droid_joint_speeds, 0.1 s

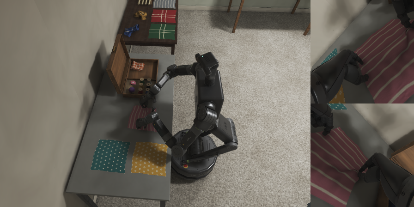R joints 53 32 -67 107 29 -78 56, 490 -83 835, -1 0 -100, 98 17 -1, 0, tips 16 39 125, 16 53 126, 6 45 63, -10 43 56, -22 42 51. L joints 32 24 -39 107 19 -83 33, 493 113 821, -1 0 -100, -98 18 1, 23, tips 15 -20 124, 15 -73 125, 7 -43 74, -10 -40 66, -21 -39 59. Torso joints 290. Base. Camera 286 1060 2336, 6 -62 -78, -100 -7 -2

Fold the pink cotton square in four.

[0.00, 0.00, 0.00, 0.00, 0.00, 0.00, 0.00, 1.00, 0.000, 0.000, 0.000, 0.000, 0.000, 0.000, 0.000, 0.000, 0.000, 0.000, 0.000, 0.000, 0.000, 0.000, 0.000, -0.01, 0.01, 0.00, 0.00, 0.00, 0.02, 0.00, 0.76, 0.000, 0.000, 0.000, 0.000, 0.000, 0.000, 0.000, 0.000, 0.000, 0.000, 0.000, 0.000, 0.000, 0.000, 0.000, 0.000, 0.000, 0.000, 0.00]
